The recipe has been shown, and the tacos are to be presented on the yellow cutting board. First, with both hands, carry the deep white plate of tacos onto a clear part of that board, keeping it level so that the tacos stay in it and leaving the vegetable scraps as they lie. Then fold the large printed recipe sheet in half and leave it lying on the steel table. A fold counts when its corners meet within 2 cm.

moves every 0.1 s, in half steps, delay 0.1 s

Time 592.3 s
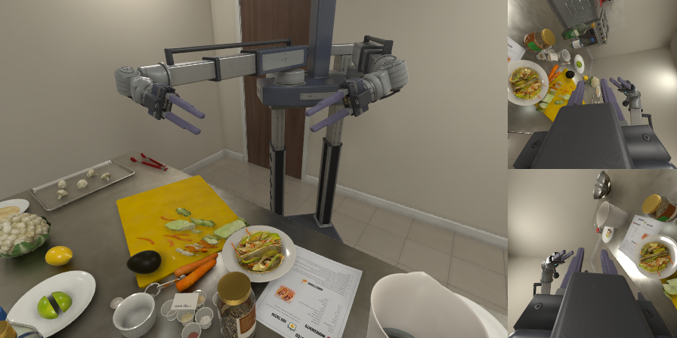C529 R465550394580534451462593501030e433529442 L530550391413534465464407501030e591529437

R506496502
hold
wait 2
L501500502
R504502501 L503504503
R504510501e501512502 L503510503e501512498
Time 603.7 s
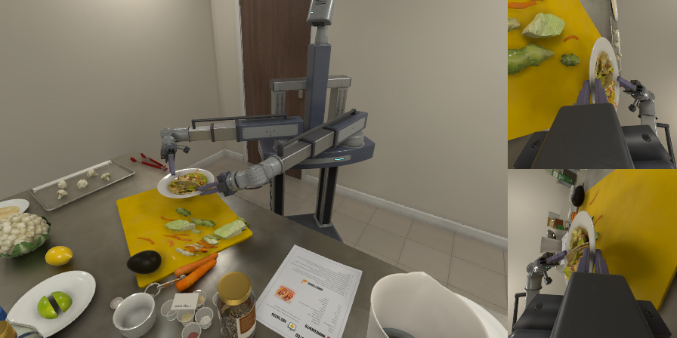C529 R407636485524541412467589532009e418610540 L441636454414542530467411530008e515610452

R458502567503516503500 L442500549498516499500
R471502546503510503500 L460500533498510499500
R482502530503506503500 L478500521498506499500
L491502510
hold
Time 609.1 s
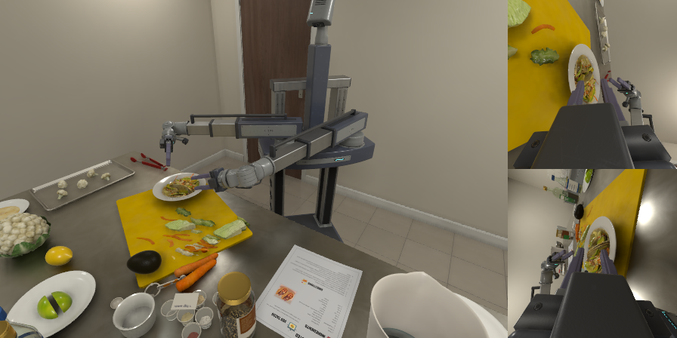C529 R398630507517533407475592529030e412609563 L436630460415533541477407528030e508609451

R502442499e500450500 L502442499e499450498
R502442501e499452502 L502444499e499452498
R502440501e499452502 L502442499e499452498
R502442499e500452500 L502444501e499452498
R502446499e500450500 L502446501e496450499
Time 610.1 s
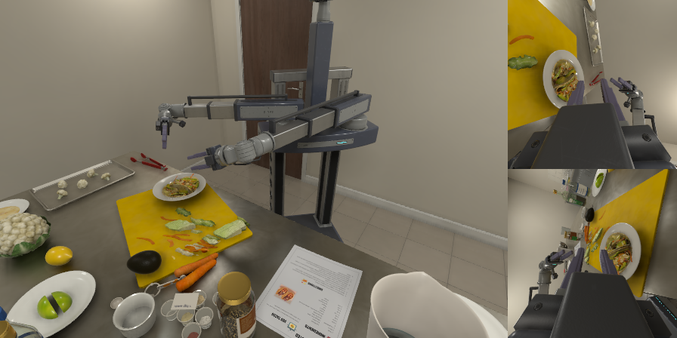C529 R398609507517535408475592530030e412587563 L437609460416535541476408529030e508587452

hold
R504496485499500502506 L505498495500500500494
R510496463 L511498490498498501500
R519496428499500502500 L517502482494496500500
R528496402499498504500 L525504476491494502500
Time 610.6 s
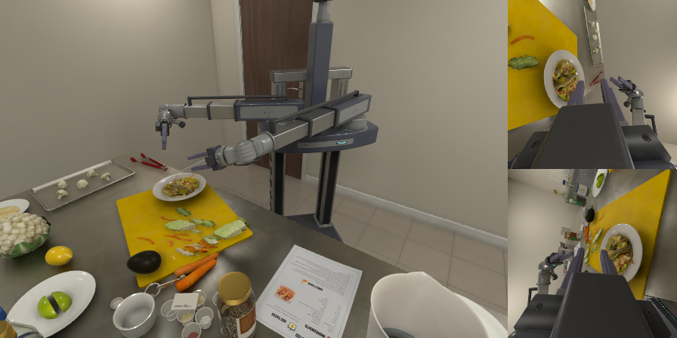C529 R398610504517535408474592530030e413587560 L437609459416535540476408529030e508587451

R534498385498498506500 L528504470489492501500
R540498380500498506500 L531504469487492501500
R543498383500498506500 L530506471487492501500
R544498387498498506500 L532506471487492501500
R548498388498498506500 L535506470487492501500
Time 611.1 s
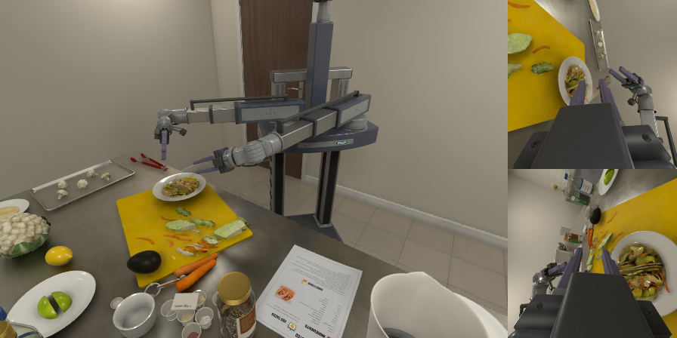C529 R406610478517535408470591529036e421587538 L443611453413538532474410536024e515587451

R554498390498498506500 L535506468487490501500
R557498391500498506500 L537506468485490500500
R559500393500498506500 L539506469486492498500
R563500394500498506500 L542506467486492498500
R566500397500498506500 L542506467486492498500
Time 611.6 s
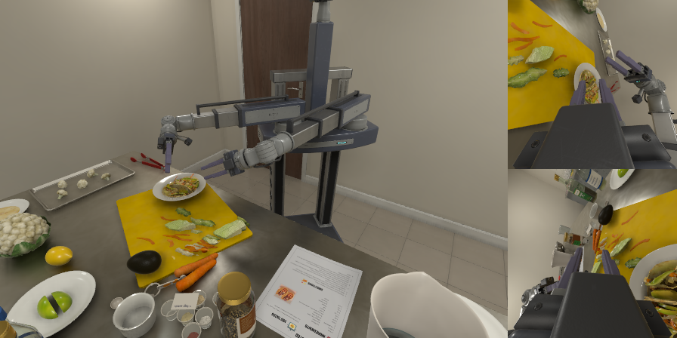C529 R418610451517536408465589529036e432587516 L452613445411541521471415544024e524587451

R570502398500496506500 L544508468486490498500
R571504403502496507500 L545508468486490498500
R572504405502498507500 L548508467485490496500
R579506405502498509500 L548508467485490496500
R580506407504496509500 L552508468485490496500
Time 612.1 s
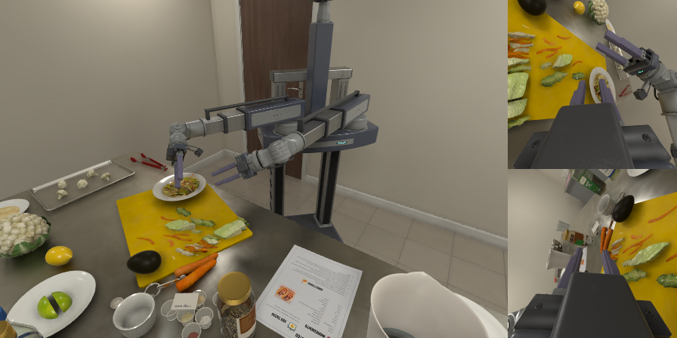C529 R435612426517539409459587529036e446587496 L462615437411545509466422552024e534587451

R583508410504496507500 L554508467485490496500
R582510414504496507500 L556508469483490494500
R586512415506496510500 L558510468483490494500
R588514416508496510500 L562510469483490494500
R590516418508496510500 L564508469483490494500
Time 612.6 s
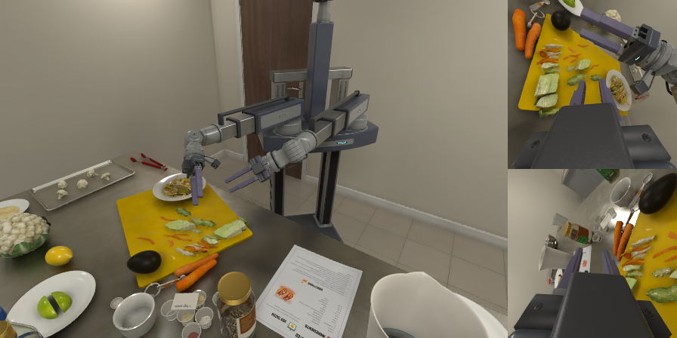C529 R455615404517544412452582531036e462587477 L475618429413549495458431559024e544587453

R591518420510496509500 L568510470484488492500
R593522423510496509500 L570510471484488492500
R593524427512494509500 L572510471484490490500
R593526429514494510500 L575510472484490490500
R594530432515494512500 L577512475483488487500
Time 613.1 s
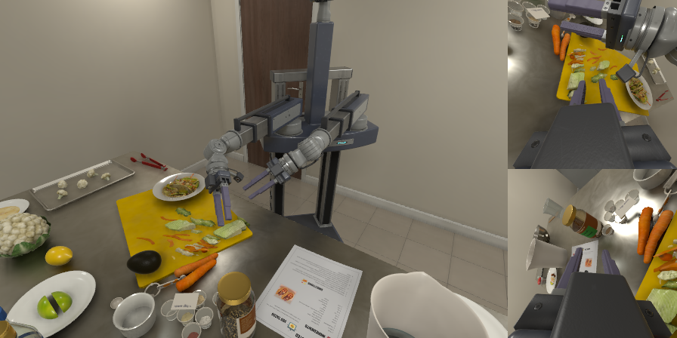C529 R477620384516552416445575536036e480587458 L491621422418553481448443564024e556587455

R596532432517494513500 L580512478483488487500
R597534437520494511500 L582512480485490486500
R597536437522494512500 L586510481485490486500
R596540440524492512500 L588512482485488486500
R598542443526492513500 L590512486486488484500
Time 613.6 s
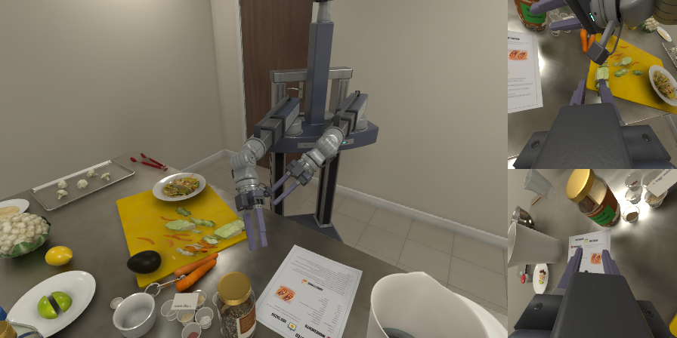C529 R500629368514566426436563544036e499587438 L510624416426558466437458565024e569587460

R599544447530492512500 L594512487486488482500
R600544450532492512500 L595512492486490482500
R597544455536490513500 L595512494488490482500
R596544459538490514500 L594512498489490480500
R590540464538490512500 L593512502491490481500
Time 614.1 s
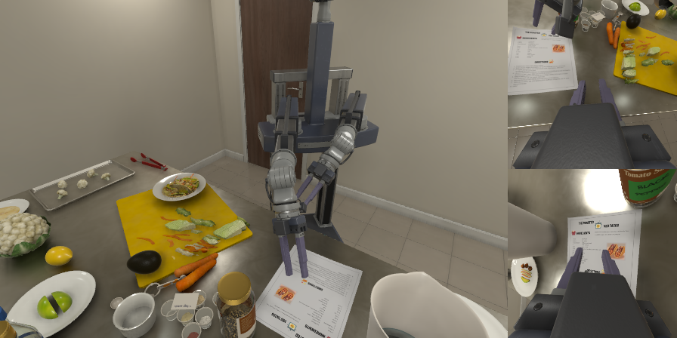C529 R526641354510585449425541553036e525587408 L535627413440564452425477562024e584587467

R585534468539492510500 L590512505492490481500
R579530475541492511500 L585510506492490481500
R573524480541492511500 L580510509494492482500
R567518482541492511500 L576508512494492484500
R562510485539492508500 L571508512496494484500
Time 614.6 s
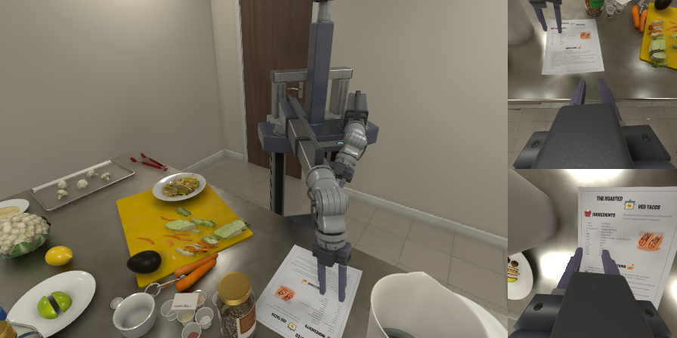C529 R544648347505597477419517557036e541587387 L554630414453568444419491558024e592587473

R546504491530494506500 L553506510497494489500
R528500495520496503500 L533504507498496491500
R513498499510498503500 L515500506
hold
hold
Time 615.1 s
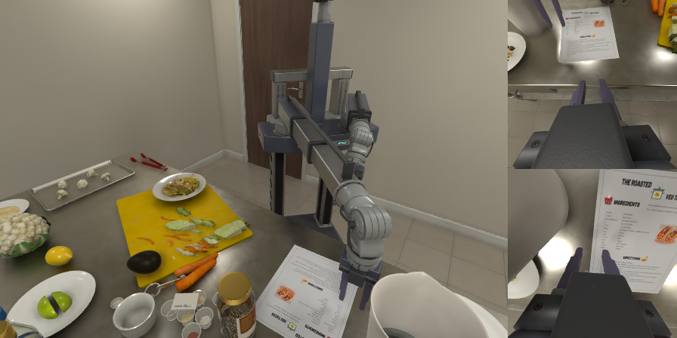C529 R554650345500600500416500555036e552587370 L566632416461571441416500555024e597587477

L500498500
hold
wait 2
L499498504
hold
hold
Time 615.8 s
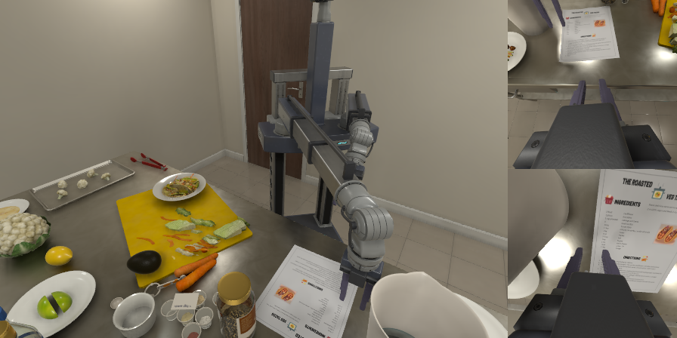C529 R554650345500600500416500555036e552587370 L566632416461571441416500555024e597587477

hold
R501498502
R501508502e498510499 L499508502e501510498
R501524502e499526498 L499524502e501526498
R500540500e499542498 L500540500e501542498
R500544500e499546498 L500546500e501546498
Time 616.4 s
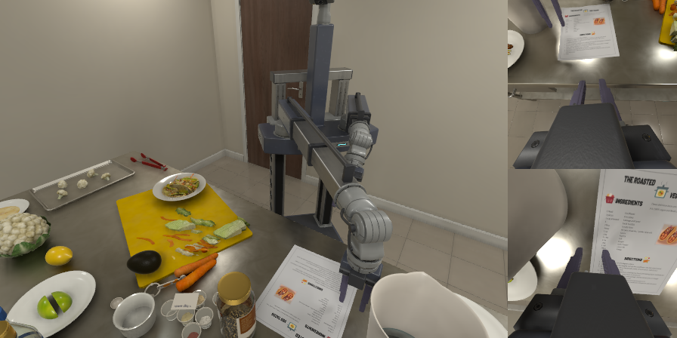C529 R554653345500600500416500555036e552589370 L565635417461571441416500555024e597589478

R500538500e499540498 L502540501e501540498
R499522502e499524498 L501522502e500524500
hold
R501500498 L501500498
hold
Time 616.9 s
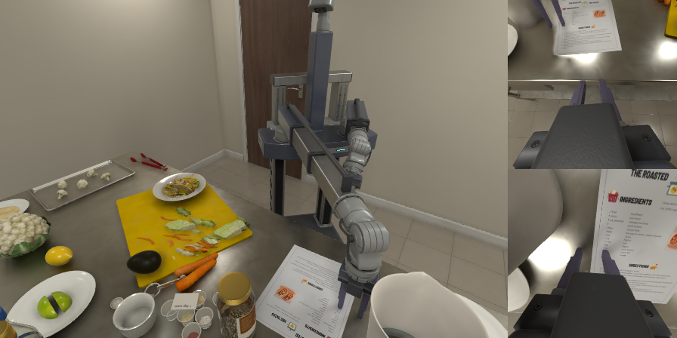C529 R554659345500600500416500555036e552597370 L566641417461571441416500555024e597597478

hold
hold
hold
R500498500500500500488
hold
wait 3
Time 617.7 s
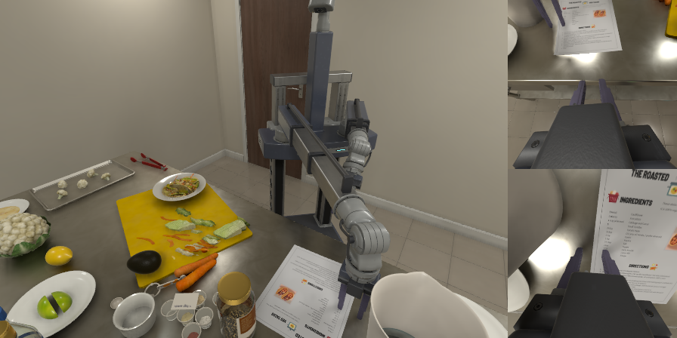C529 R554659345499600500416499555036e552597370 L566641416461571441416500555024e597597477

hold
R502498501498500499489
hold
hold
hold
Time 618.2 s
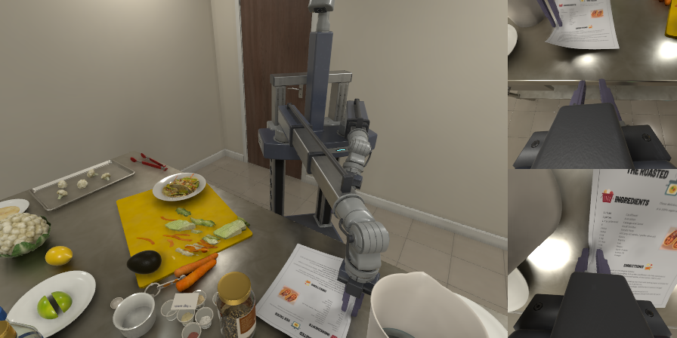C529 R553659345499600500416499555013e552597370 L566641416461571441416500555024e597597477

R502498499501500498493
R502498499501500498493
hold
R501498498500500500495
hold
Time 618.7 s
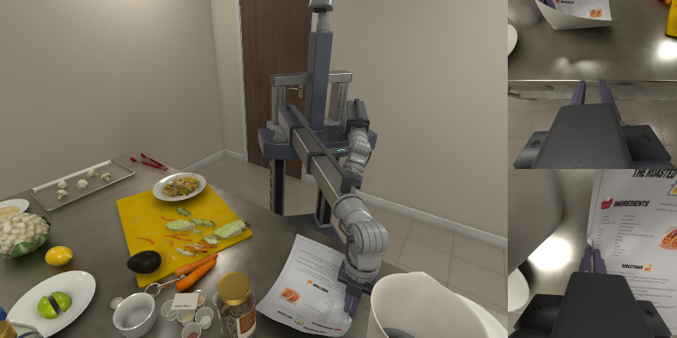C529 R554659345500600500416500555002e552597370 L566641416461571441416500555024e597597477

hold
hold
hold
hold
hold
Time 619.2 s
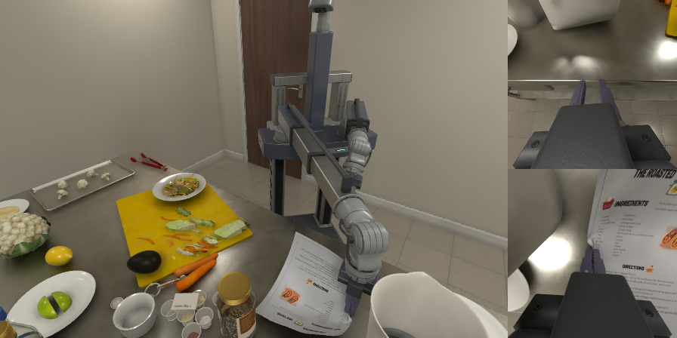C529 R554659345500600500416499555001e552597370 L566641416461571441416500555024e597597477

hold
hold
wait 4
L500498500
R500490500e499490502 L500490500e500490500
R500476500e499478502 L500476500e500478500
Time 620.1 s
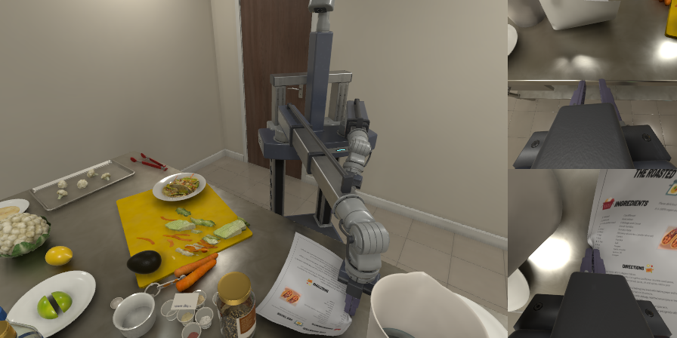C529 R554659345500600500416500555001e552596370 L566641416461571441416500555024e597596477

R500458500e499462502 L500460500e500462500
R499444502e499454502 L499446502e501454502
R501434502e499450502 L501436502e502450507
R501432502e501450502 L501434502e504450507
R502436501e501450502 L501440502e503450505
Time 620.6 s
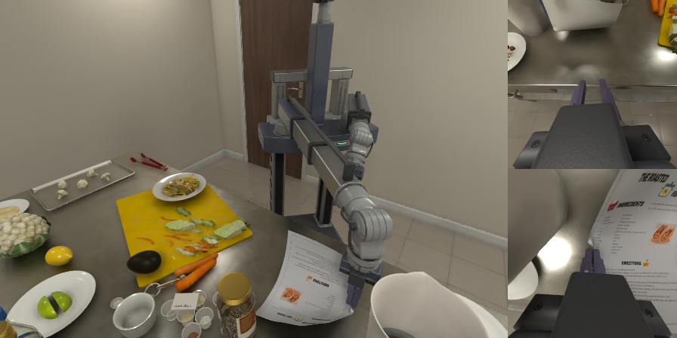C529 R553650345500600500416500555001e552588370 L565631416461570440416500555024e598588478

R500434500e499450502 L499442502e500450500
R500434500e499450502 L500442500e500450500
R499434502e499452502 L500442500e500452500
R501436502e499450502 L502442501e500450500
R501436502e499450502 L501444502e500450500
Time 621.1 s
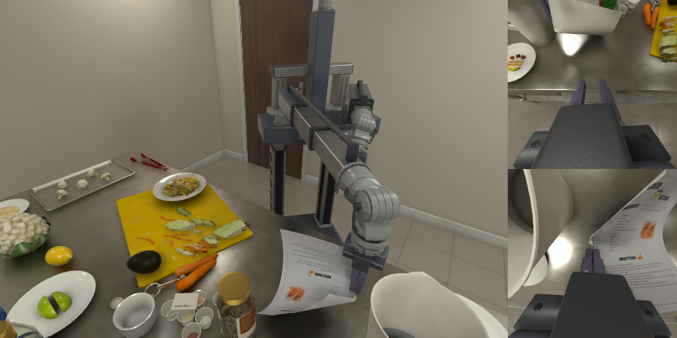C529 R553637345500600500416500555001e552575370 L565618416461569440416500555024e598575478

R500436500e499450502 L501442502e500450500
R500440500e499452502 L499448502e499452498
R500452500e499454502 L499458502e497454495
R501468502e499472502 L500474500e497472495
hold
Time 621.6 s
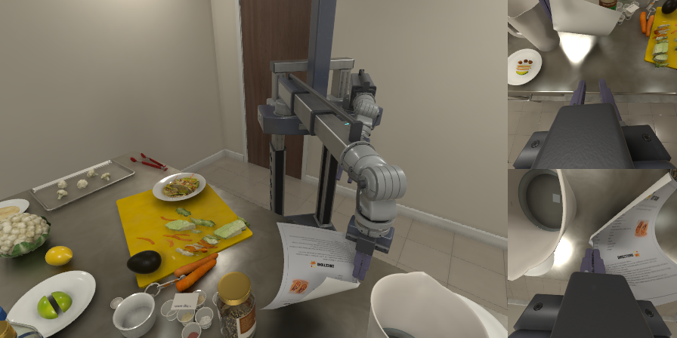C529 R553625345500600500416500555001e552563370 L566607416461571441416500555024e597563478

hold
hold
hold
hold
hold
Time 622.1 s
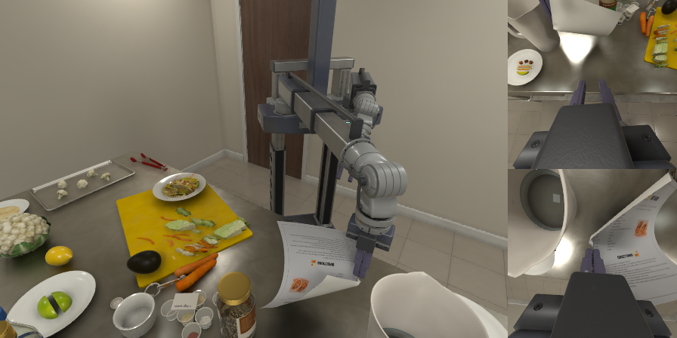C529 R554625345500600500416500555001e552562370 L565606416461571441416500555024e597562477

hold
hold
hold
R507498514
R511498528
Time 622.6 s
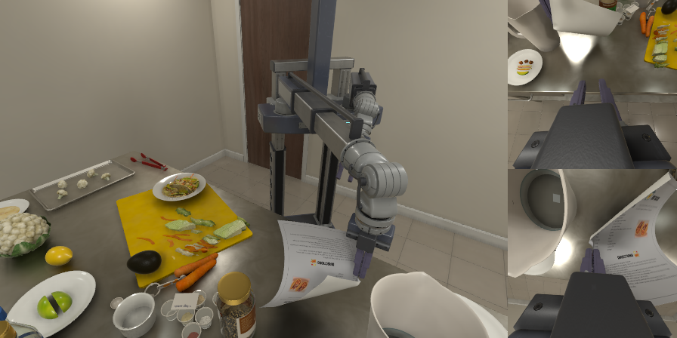C529 R554625345500600500416500555001e552562370 L565606416461571441416500555024e597562477

R515498537
R515498537
R512498526
hold
hold
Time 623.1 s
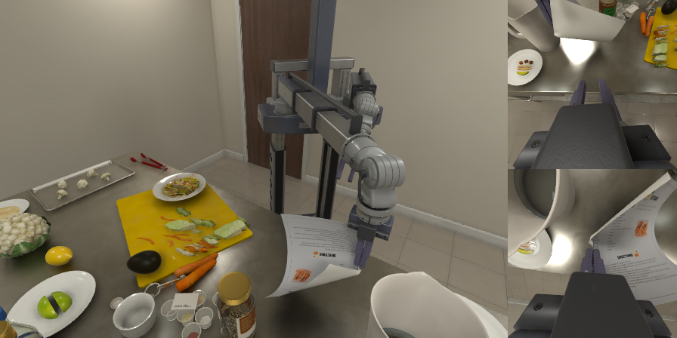C529 R557625352500600500416500555001e555562377 L565606416461571441416500555024e597562477

hold
hold
hold
R498496501
hold
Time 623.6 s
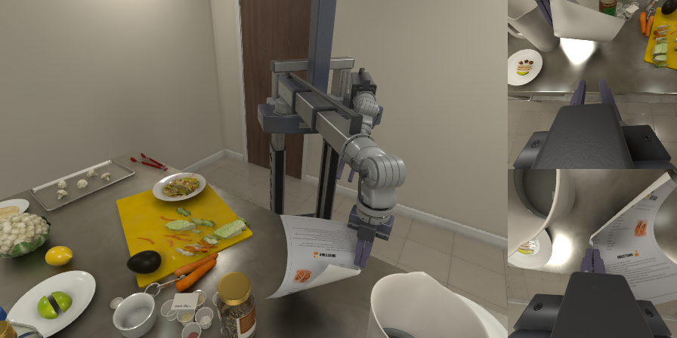C529 R557625352500600500416500555001e555562377 L565606416461571441416500555024e597562477

R498496501
hold
hold
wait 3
R499500502 L501502502
R499510502e499512502 L501510502e500512500
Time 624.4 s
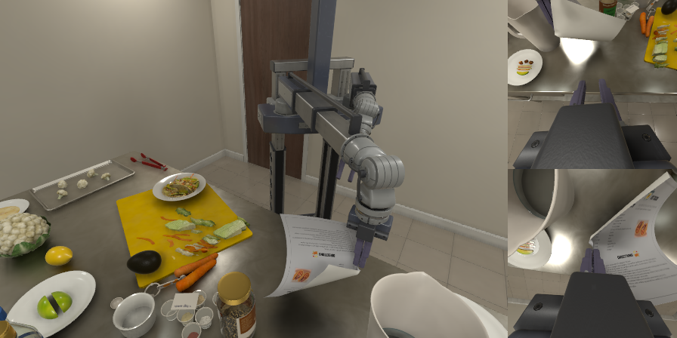C529 R556625352500600500416500555001e554562377 L565606416461571441416500555024e597562477

R500524500e499526502 L499526502e500526500
R502540501e502540501 L500540500e499540498
R502554501e501548502 L500554500e497548495
R501560502e499550502 L501560502e497550495
R499560502e499550502 L499558502e497550495
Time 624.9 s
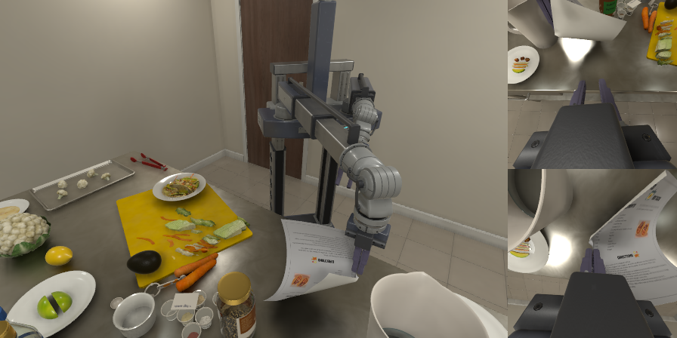C529 R556632352500600500416500555001e554569377 L566614416461571441416500555024e597569477

R499560502e499550502 L499558502e497550497
R500560500e499548502 L499556502e499548498
R500560500e499548502 L501556502e499548498
R500560500e499550502 L501554502e500550500
R501560502e499548502 L502554501e501548498
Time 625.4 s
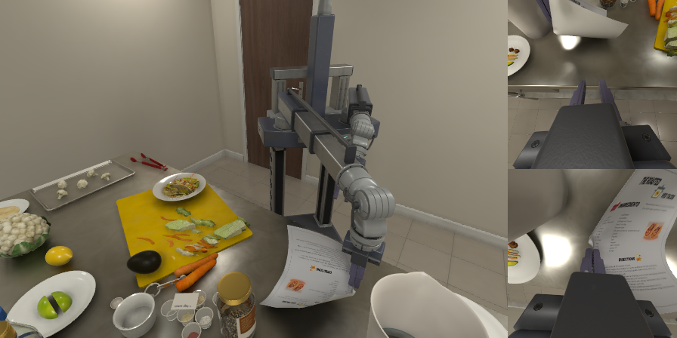C529 R556644352500600500416500555001e554581377 L565627416462572442416500555024e597582477

R501560502e501548502 L500552500e501548498
R501556502e501550502 L500550500e500550500
R500546500e499548502 L499540502e503548505
R500532500e499534502 L501526502e503534505
hold
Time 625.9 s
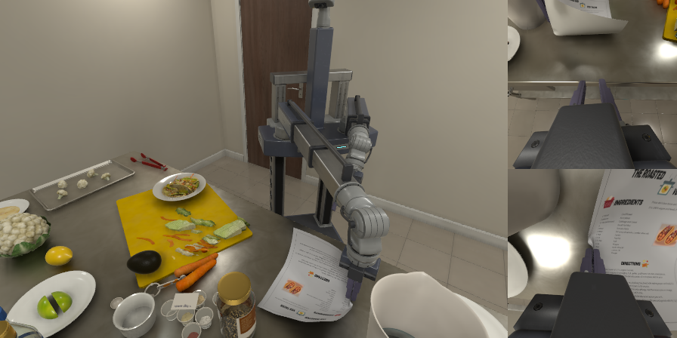C529 R556657352500600500416500555001e554594377 L565639416462571441416500555024e597594477

hold
hold
L500498500
hold
hold
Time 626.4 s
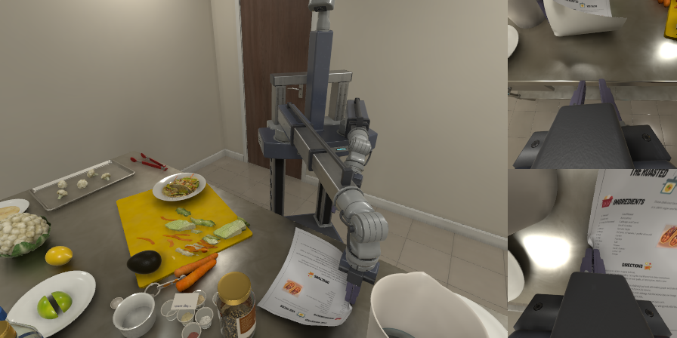C529 R556659352500600500416500555001e554596377 L566640416461571441416500555024e597596478

hold
hold
R499498502500500500528
hold
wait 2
R502498501
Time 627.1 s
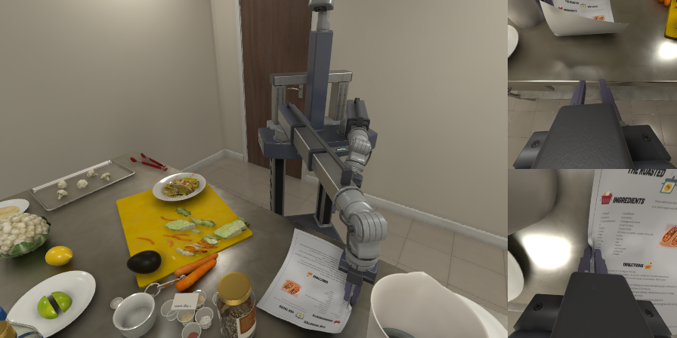C529 R556659352500600500416500555011e554596377 L566640416461571441416500555024e597596477

hold
hold
hold
hold
hold
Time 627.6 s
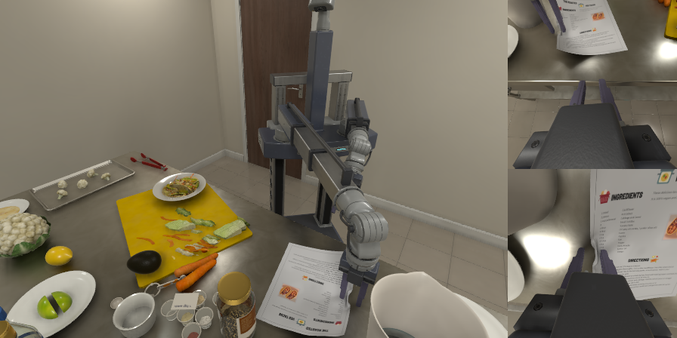C529 R556659352500600500416500555029e554596377 L566640416461571441416500555024e597596477

hold
hold
hold
hold
hold
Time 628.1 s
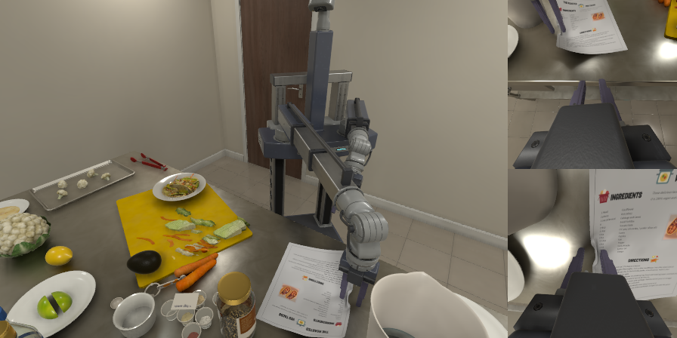C529 R556659352500600500416500555029e554596377 L566640416461571441416500555024e597596477

hold
R501498502497500495530 L499496498501498504506
R501496502495498488500 L498492493502496509500
R500494506492500477500 L493486486504492518500
R497490510488504468500 L491480479504490526500
R493484511487510462500 L491476473506488531500
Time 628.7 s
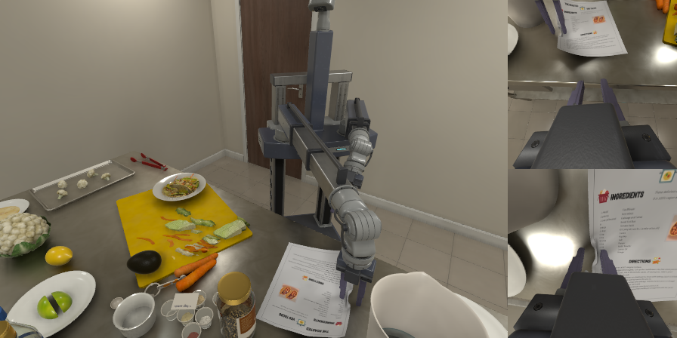C529 R556658352507600497416507554033e551596379 L565639415459569441415495553030e598596476

R489478512487514462500 L493474473506488531500
R482474512491518463500 L495474472505488530500
R479470515493520465500 L497472472505488528500
R476468514496524466500 L498474475506490526500
R473466516498526467500 L500474475504490526500
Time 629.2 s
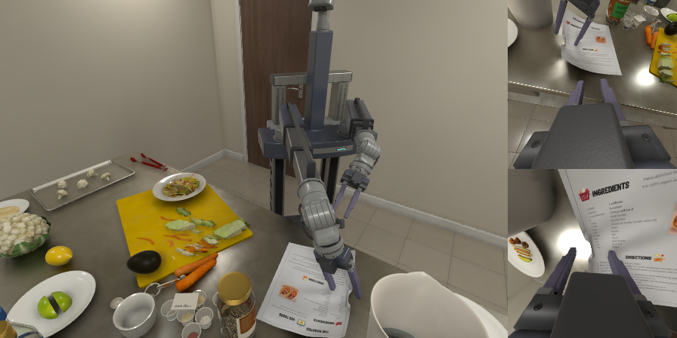C529 R553654355536592486431537562059e532596389 L563634408449560439415471543030e601596471

R469466515502528468500 L502474476504490526500
R469466517504526468500 L502474476504490524500
R466464518506528469500 L504474476504490524500
R464464519508528469500 L506476477503490521500
R464464519510528470500 L506476479503490521500
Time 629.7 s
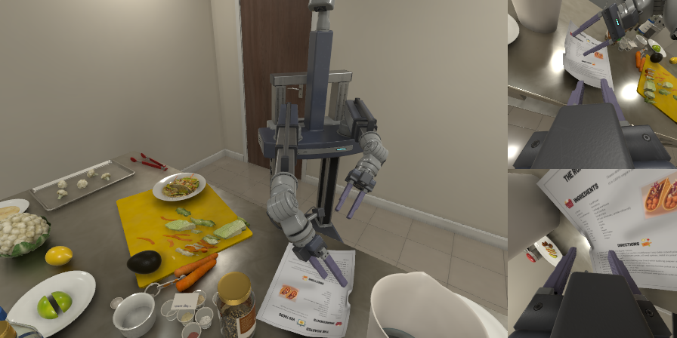C529 R546646358555580477459551576059e515596398 L563628402442551437419452535030e605596466

R462464519512526470500 L506476479503492521500
R461466521514526471500 L508476479503492519500
R461464521514526471500 L509476480503492519500
R463464523516526471500 L509476480503492519500
R460464525516524471500 L509476480503492519500
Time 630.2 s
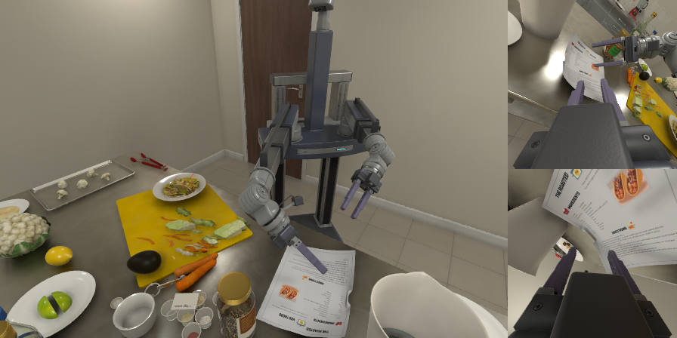C529 R535637364569566469494548588059e498596408 L565622396439542433427437526030e608596462

R460464525518524472500 L509478480502492517500
R460464525518524470500 L511478482502494517500
R460464527520522470500 L513478483502494517500
R459464529520522470500 L513478483502494517500
R457464528522520471500 L513480483502492517500
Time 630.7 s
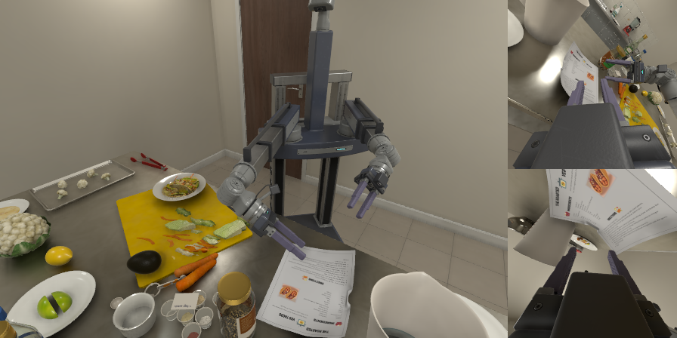C529 R526630369576554464519533592059e488596415 L567618391437535431435427521030e610596460

R459464531522520471500 L513480483502492517500
R459464531522518471500 L513480483502494515500
R460464533522516471500 L513480483502494515500
R469472525518512478500 L512484487501496513500
R481480518512508485500 L508488492502496509500
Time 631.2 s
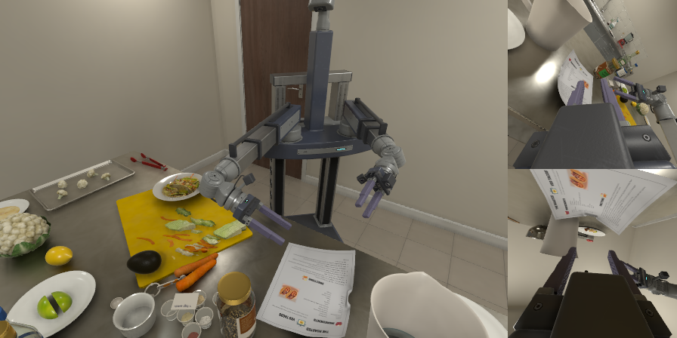C529 R516622376582541460540508591059e476596424 L570614387437528428445418516030e612596457

hold
R497494503
hold
hold
hold
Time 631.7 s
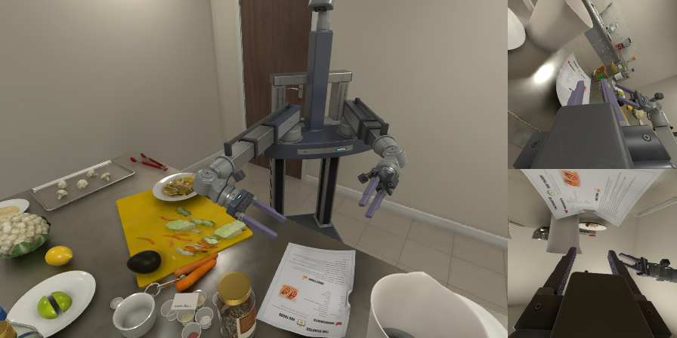C529 R513619378583537460543500590059e473596426 L571612386437526427448416515030e613596456

hold
hold
R504498501
L504498501
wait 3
R502498501
R502504501e500508500 L499504502e500508500
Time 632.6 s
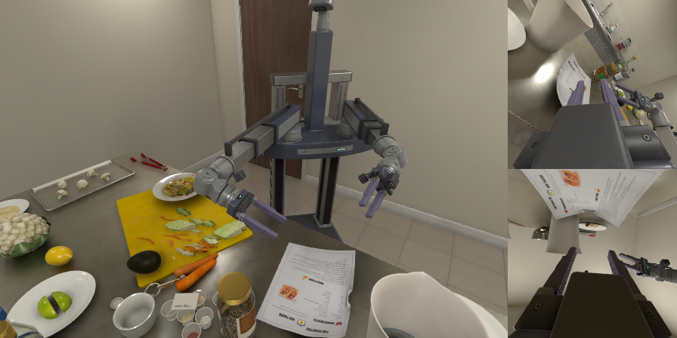C529 R513620378583537460543501590059e473596426 L571613386437526427448416515030e613596456

R502518501e500520500 L499518502e500520500
R502534501e500536500 L502534501e500536500
R502548501e500544500 L502548501e501544498
R502558501e502550499 L502558501e499550498
R499558502e502550499 L500558500e499550498
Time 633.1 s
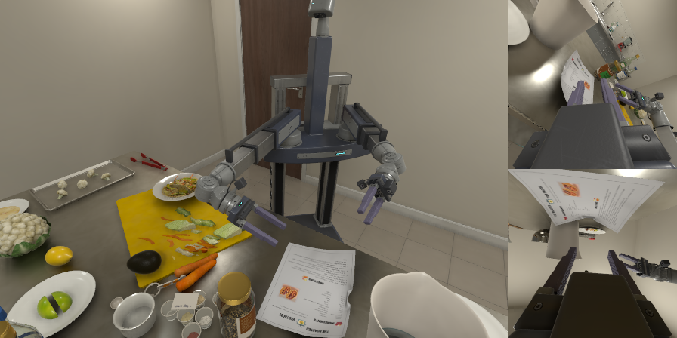C529 R513627378583538460543501590059e473602426 L571620386437527427447416514030e613602456

R499556502e500548500 L502556501e501548498
R501554502e500550500 L502554501e500550500
R502552501e501550498 L501552502e500550500
R502550501e501548498 L501550502e500548500
R500550500e500548500 L501550502e500548500
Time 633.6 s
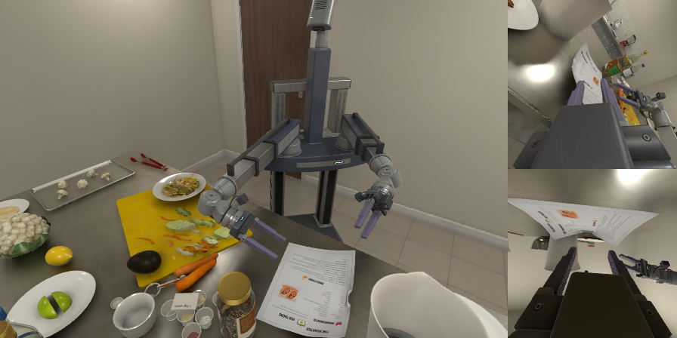C529 R513640378583539460543501590059e473614426 L571633386437528427447417514030e613614456

R502552501e500550500 L502552501e501550498
R502548501e500550500 L500548500e501550498
R502538501e498548501 L500538500e502548501
R499524502e498532501 L502522501e502532501
R499508502 L502508501
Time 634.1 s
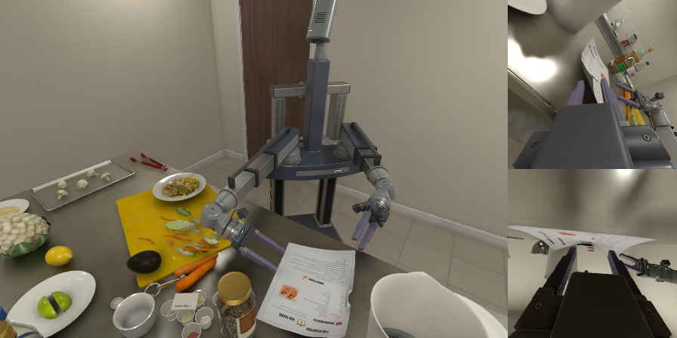C529 R513651378583538460543501590059e473626426 L571644386437527427448416515030e613626456

hold
hold
hold
R502498501 L493500494
L485502486501500498500
L476506473502500499500
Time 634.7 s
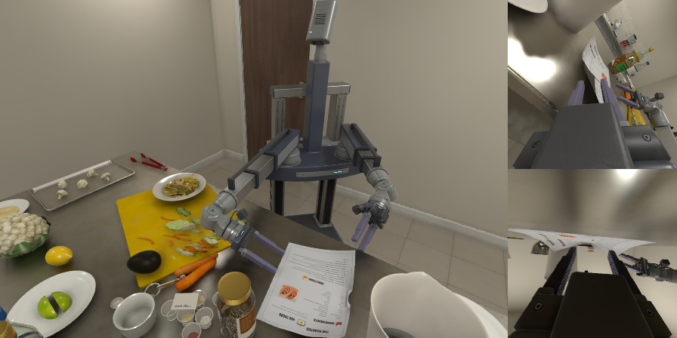C529 R513652378583538460543501590059e473628426 L571645385437527427448416515030e613628456

L471508468503500497500
L475506471
L482504481502500499500
hold
L499500498
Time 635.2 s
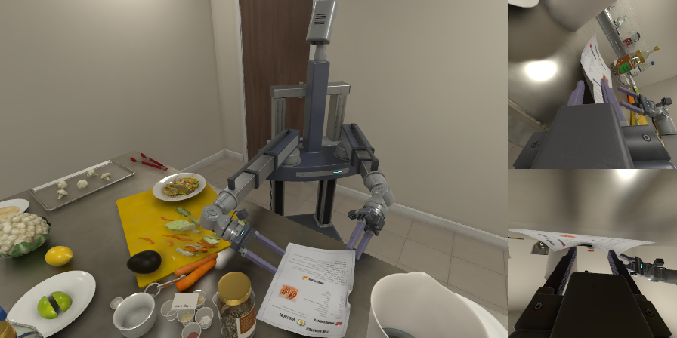C529 R513652378583538460543501590059e473628426 L565647379438529428446417513030e608628449

hold
L500498500500500500470
hold
hold
hold
hold
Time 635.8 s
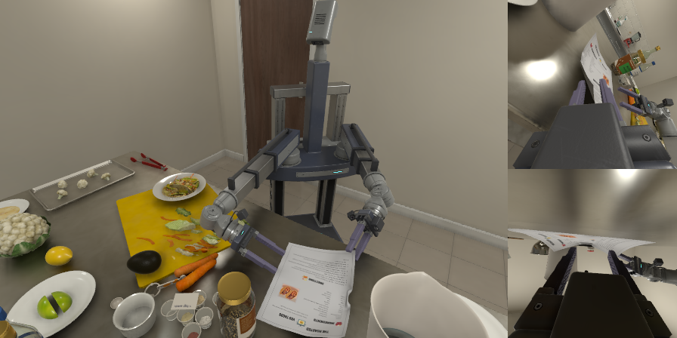C529 R513652378583538460543501590059e473628426 L564647378438530428446417513017e607628448

hold
hold
hold
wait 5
R505502495 L509498506
R511506490501500502500 L516498510
